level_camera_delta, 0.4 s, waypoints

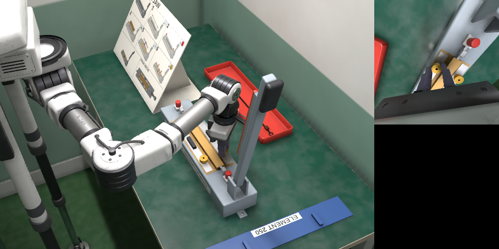R 76 966 916, 0 100 0, -38 0 -92, 24. Base. Camera 1055, -2 69 73, 100 3 0

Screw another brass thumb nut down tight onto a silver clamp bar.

R499499500500603500494
